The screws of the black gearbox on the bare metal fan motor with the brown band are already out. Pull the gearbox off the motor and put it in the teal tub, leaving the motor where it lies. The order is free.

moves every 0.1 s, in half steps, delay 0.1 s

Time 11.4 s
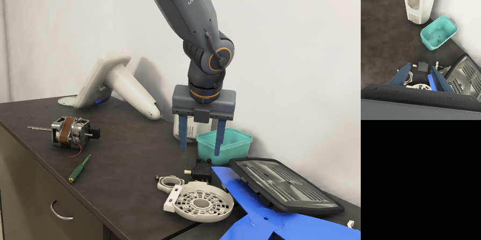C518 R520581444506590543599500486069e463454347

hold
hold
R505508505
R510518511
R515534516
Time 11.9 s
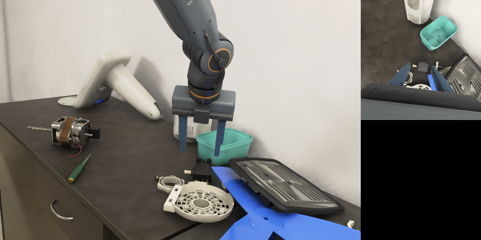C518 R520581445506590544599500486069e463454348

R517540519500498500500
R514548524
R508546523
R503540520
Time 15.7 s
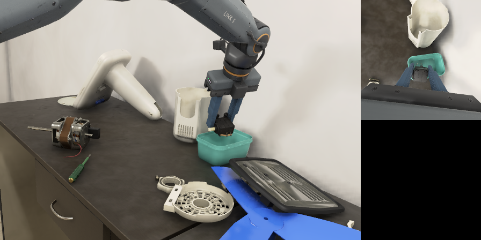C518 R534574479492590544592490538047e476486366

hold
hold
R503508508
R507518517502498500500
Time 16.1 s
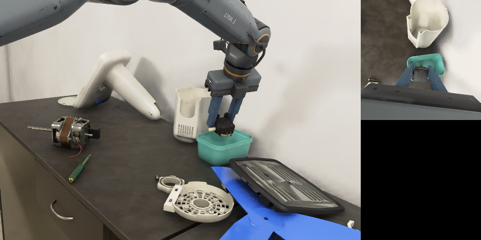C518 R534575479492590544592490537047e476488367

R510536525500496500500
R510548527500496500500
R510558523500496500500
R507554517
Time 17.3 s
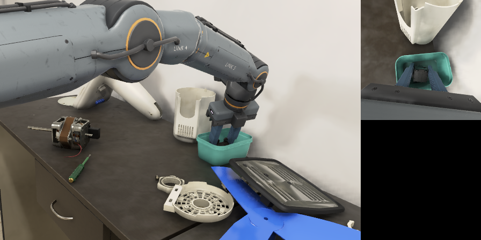C518 R537596486491589544591490540047e480512373

hold
hold
hold
R500502500500500500512
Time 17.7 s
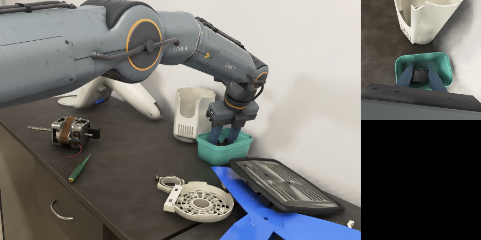C518 R537596486491589544591490540047e480513373

hold
hold
hold
R500498498
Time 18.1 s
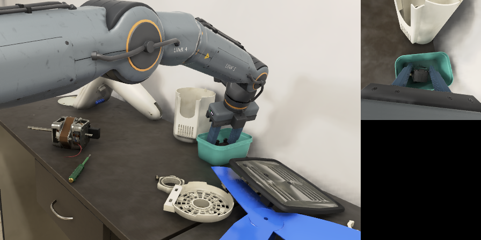C518 R537596486491589544591490540059e480513373

R499492496
R501482492
R504470485
R505456479
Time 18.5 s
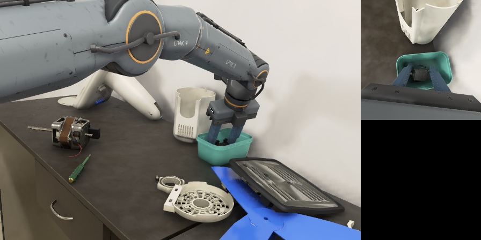C518 R537594485491589544591490540059e480510372

R505440469
R506432463
R507436458
R505452459
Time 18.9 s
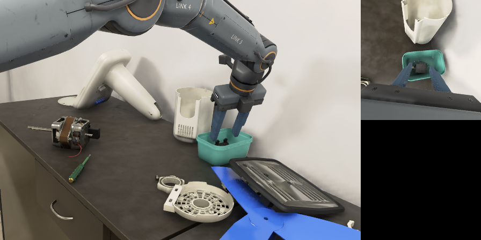C518 R538581478491589544591489540059e480496368

R502468465
R500482476
R500492488
hold
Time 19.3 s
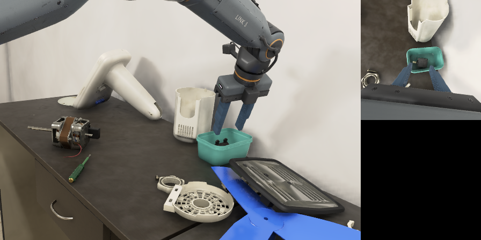C518 R539576472491589544591489540059e479486363

hold
hold
R501500494496506499492
R502502486494512499485
R503502479489518498500
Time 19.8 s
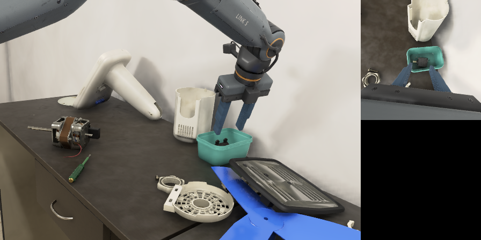C518 R539576471492590543592490539059e479485363

R506504475486522498477
R505506471482526499500
R507506467480530499500
R504506465478530500500
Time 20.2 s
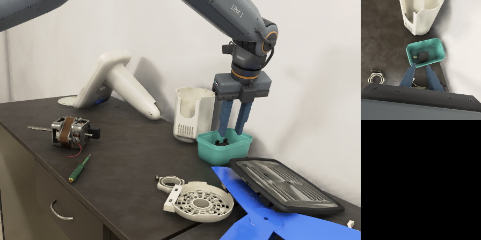C518 R540577466498594535596492525036e477482363

R502510465478530502500
R503514467480530503500
R503514469480530503500
R503518471478530503500
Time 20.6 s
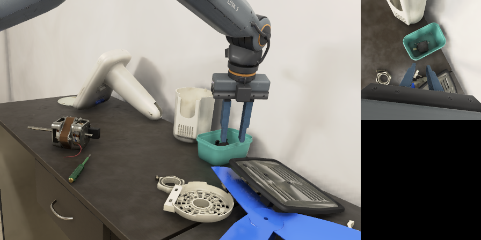C518 R541579459503598520600496504036e475483365

R500522476481528505500
R499522480483524507500
R498518486485520506500
R499516492488516504500
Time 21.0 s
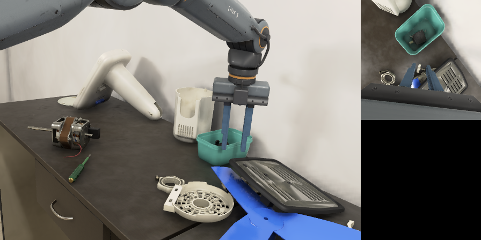C518 R541582454502600506599499484036e477490368

R499510496494512503500
R500504498
R500502498498500500500
hold
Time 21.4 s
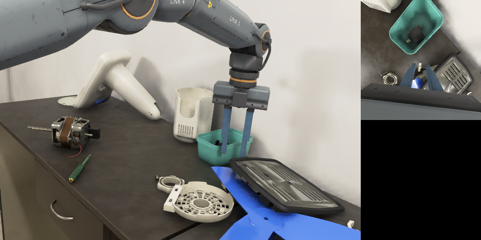C518 R541585453500600501597500476036e478496370

R500500500500500500500
R500502500500500500487
R498508500
R498518500500502500500
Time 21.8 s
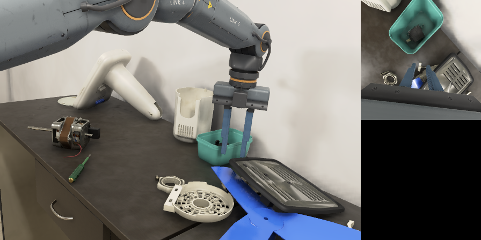C518 R541585452500600500597500476036e478497370

R498530500
R498540498
R498546498
R500544500
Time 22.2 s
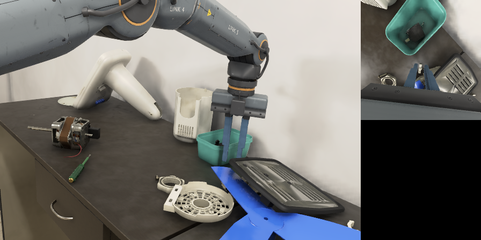C518 R541591452500600500597500475023e478499370

R500538500
R500526500
R500516500
R500512500
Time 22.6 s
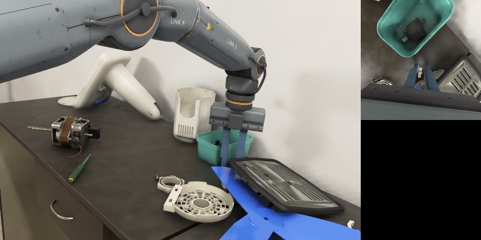C518 R541599452500600500597500475023e479502371

hold
hold
R500500500500502500477
hold
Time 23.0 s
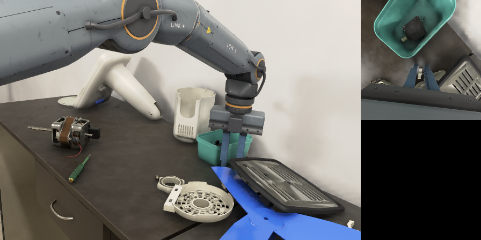C518 R541600452500600500597500475023e479503371

R500500500500500500500
hold
hold
hold
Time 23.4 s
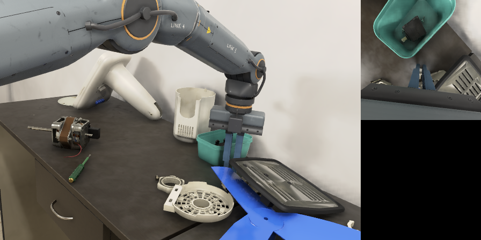C518 R541600452500600500597500475009e479503371

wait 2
R494486501
R486472502
R470460505
R450460506500498500500
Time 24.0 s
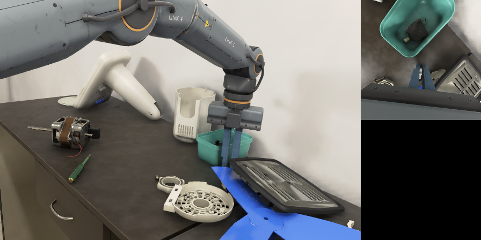C518 R539597453500600500597500475008e478500371

R422470506500494500500
R400486508500492500500
R390496510500490500500
R390498508498490502500
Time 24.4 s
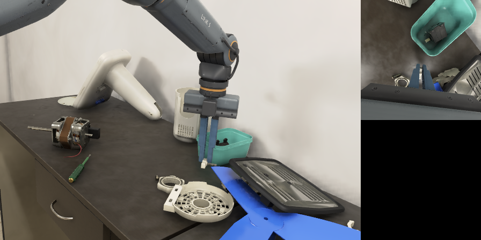C518 R521592455501600500598500479008e470486371

R390500508498490502500
R390500508500488500500
R390498508500488500500
R392502507500492502500
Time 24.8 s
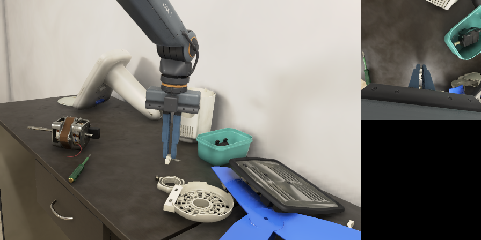C518 R498592456501600500599499487008e458476371

R408514507500494502500
R428524506
R454532503
R476532504
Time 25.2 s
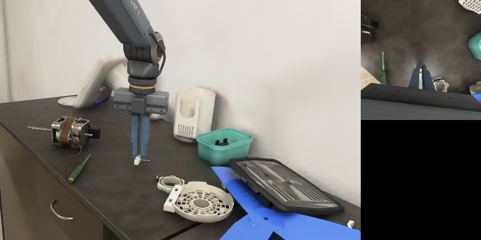C518 R481595458500600500600500491008e449471372

R490526502500498500500
R496518501
R500508498500500500500
hold
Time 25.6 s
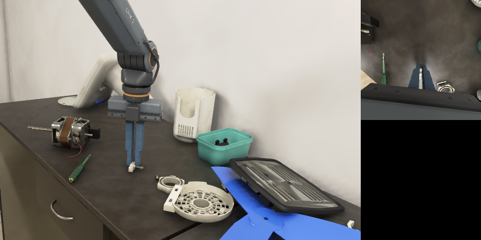C518 R478600458500600500600500492008e448473374

hold
hold
R500500500500500500516
hold
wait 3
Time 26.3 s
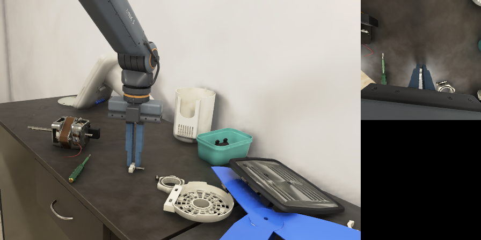C518 R478601458500600500600500491010e448473374

hold
R500496500
R500484500
R500472500500498500500
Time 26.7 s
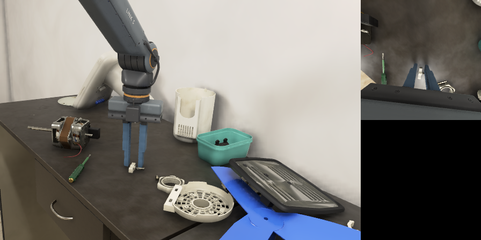C518 R478600458500600500600500491024e448473374

R500470502506488499500
R501474504512478500500
R501476504514472502500
R503480504514468502500
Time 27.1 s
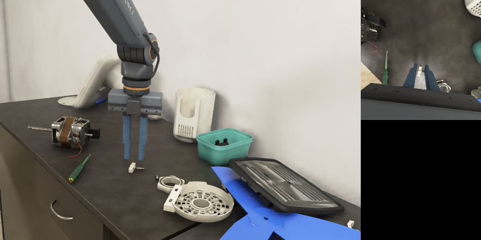C518 R479595458500600504600500499024e447468371

R506482501516466501500
R508486501517466503500
R510490500517466505500
R510496498517466505500
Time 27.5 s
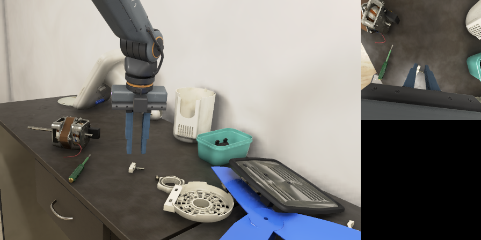C518 R480591459496599516597500523024e448463366

R510496496515466506500
R510498498515466508500
R508500499514466510500
R510500496514466510500
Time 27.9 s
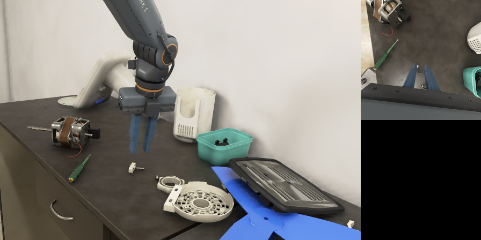C518 R482590458487596525589500546024e453462363

R508498497514466510500
R507496495514466510500
R507498495512466512500
R507500495512466514500
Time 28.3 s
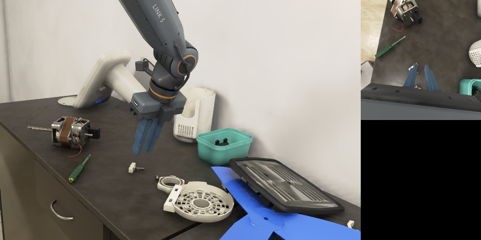C518 R483590458474592530575500567024e458464362

R507500495510468515500
R505498493510468513500
R507498493508466515500
R507498493508466515500
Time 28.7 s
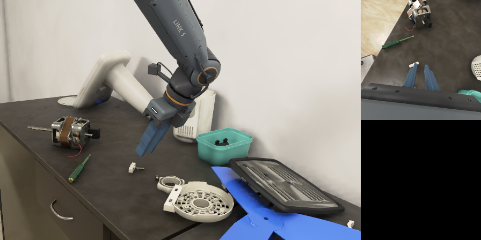C518 R485589456458586529556500583024e465470363

R509500492506466515500
R509496491507466517500
R511500490505466517500
R512500488505468517500
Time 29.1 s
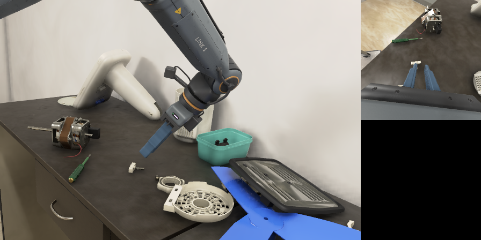C518 R487589455443579521534500594024e473481366

R510504488503472516500
R509508491502476512500
R503512493501482508500
R501512496501490506500
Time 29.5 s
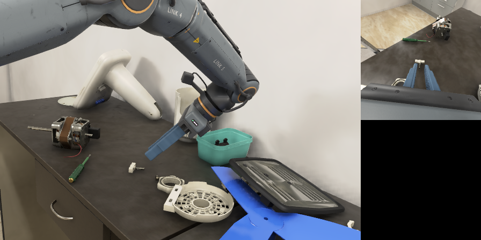C518 R489590452432573509513500599024e478496369

R500508500
hold
hold
hold
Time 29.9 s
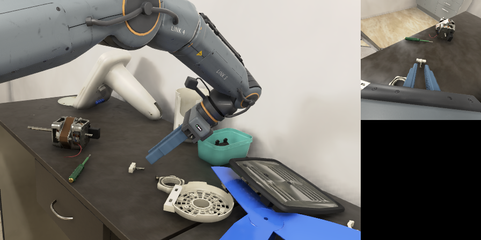C518 R489591452429571506509500600024e479501370

R494506499
R486514500
R476522502
R472526502
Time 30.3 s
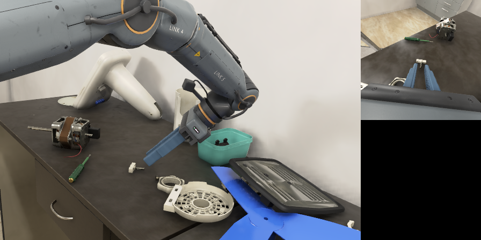C518 R487593452429571506509500600024e479501371

R474524502
R480518501
R488512500
R492508499
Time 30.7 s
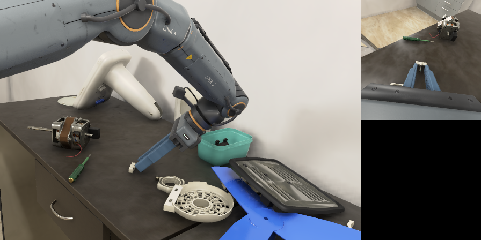C518 R482598452430571506509500600024e477500372

R496504501
hold
R500500500500500500475
hold
hold
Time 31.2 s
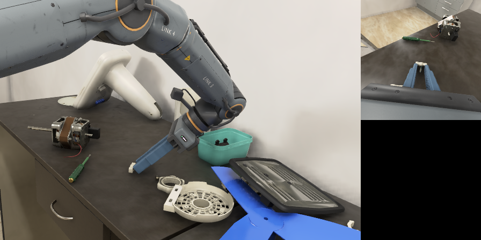C518 R482599452429571506509500600024e477500372

hold
hold
hold
hold
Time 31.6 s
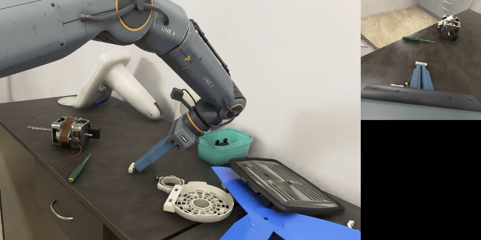C518 R482599452429571506509500600004e477500372

hold
R504484501499500496500
R509468503499500492500
R516458501499500482500
R522460500498500472500
R528466500496500464500
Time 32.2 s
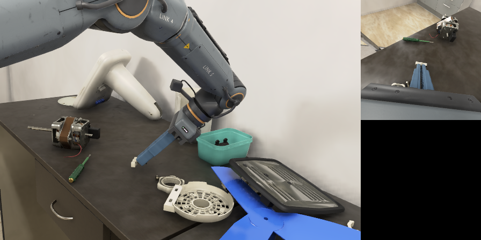C518 R483594453434575506509500600004e475495371

R532478499496500462500
R536486498496502460500
R534490499498502460500
R532494499495500458500
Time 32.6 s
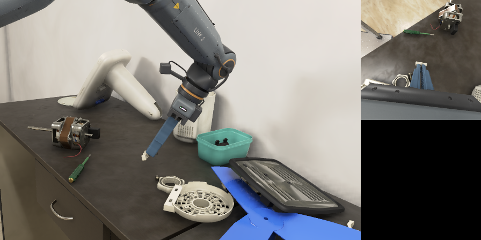C518 R490588453456590505510500599004e469482369

R532494497496500460500
R528494498496500460500
R528494498496500460500
R526496500495500458500
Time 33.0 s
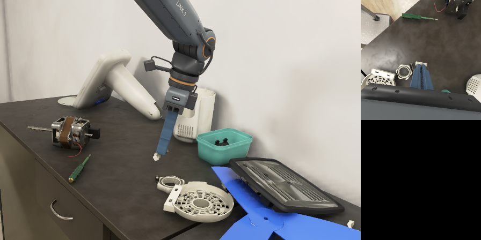C518 R497587452483599502511500599004e461473367

R526496498496502460500
R524494498496502460500
R526498498496500460500
R528498498496500460500
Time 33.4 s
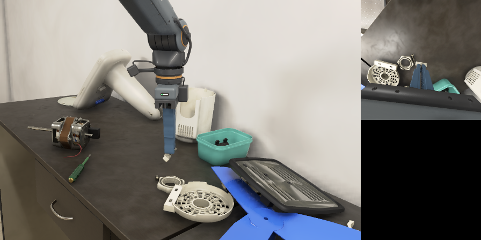C518 R502586452512599499512500599004e454468368

R528496498496500460500
R528498500496500460500
R528500500494502461500
R532506499494502461500
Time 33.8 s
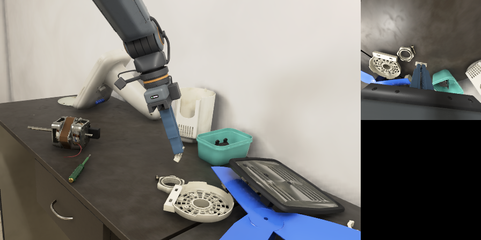C518 R508586451539592496512500599004e447467370

R532510497496500460500
R528520496496500464500
R520528497497500470500
R514528498497500480500
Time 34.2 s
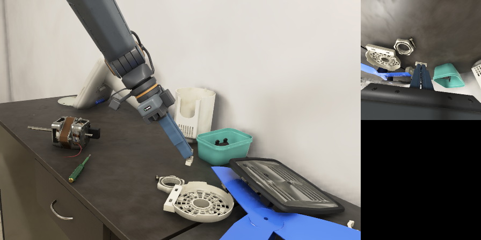C518 R514588450562578492513500599004e444472374

R506522497498500488500
R504514497
hold
hold
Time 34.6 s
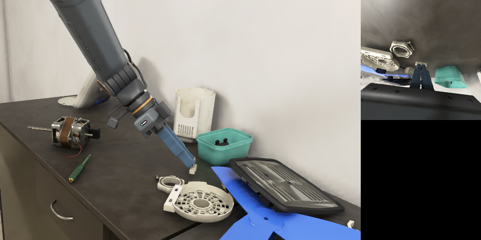C518 R516593450570571491513500599004e443477378

hold
hold
R500504500
R500508500
R500510500
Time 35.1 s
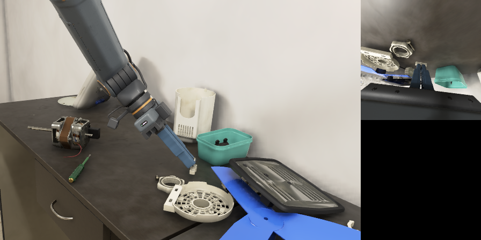C518 R516593450570571491513500599004e443477378

R500510500
R500510500
R500508500
R500504500
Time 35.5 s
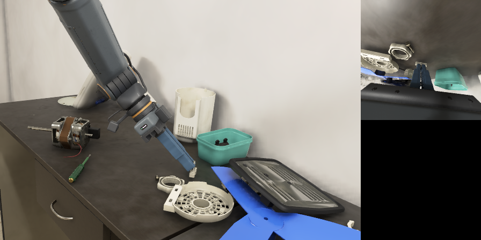C518 R516596450570571491513500599004e443478379

R500504500
hold
R500502500
R500502498
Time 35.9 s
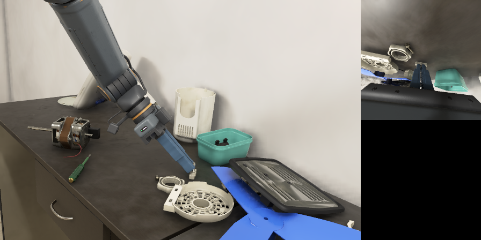C518 R516597450570571491513500599004e443479379

hold
R500502500
hold
R500502500
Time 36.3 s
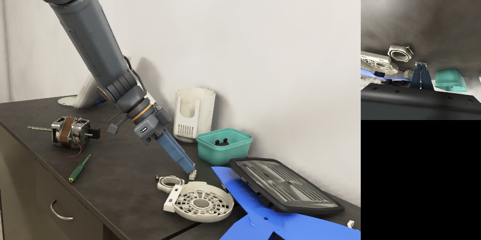C518 R516597450570571491513500599004e443479379

R500502500
hold
hold
R500502500500500500524
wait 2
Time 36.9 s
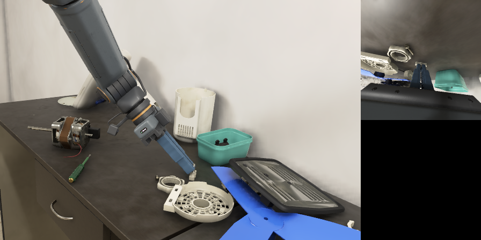C518 R516597450570571491513500599004e443479379

hold
hold
hold
R496496501
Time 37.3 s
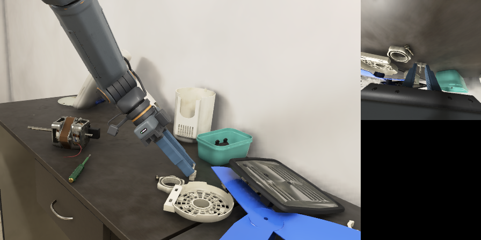C518 R516598450570571491513500599028e443480379

R488488500
R478476502
R468464505
R461452506501500508500
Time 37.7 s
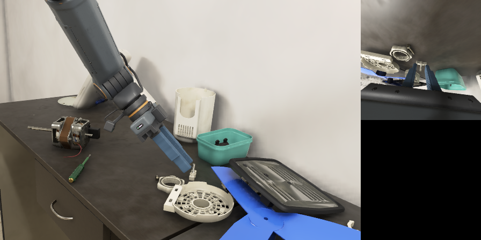C518 R513594450570571491513500599028e442478379

R460442504503500520500
R468436503503500532500
R476440504504500538500
R482446503504500536500
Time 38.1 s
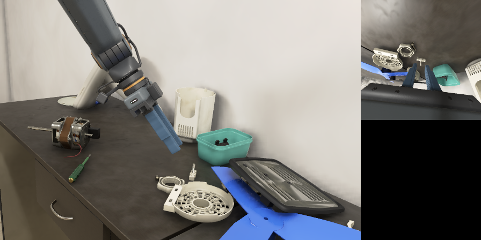C518 R506582451558581493513500599028e440468373

R486452500503502532500
R488458502504502526500
R492464501503500518500
R494476501502500510500
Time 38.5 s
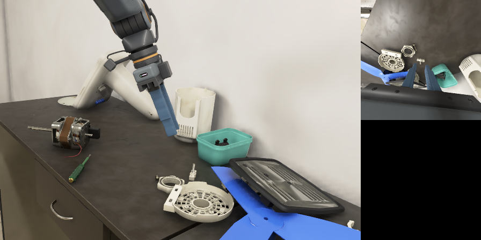C518 R503572452540592495513499599028e443461366

hold
hold
hold
hold
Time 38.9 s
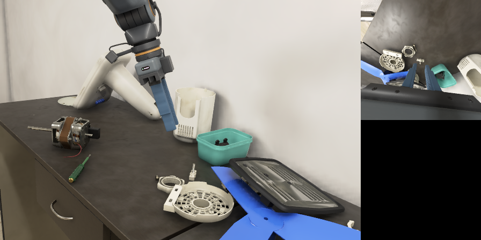C518 R502570452537593496513499599028e444460365

hold
hold
hold
hold
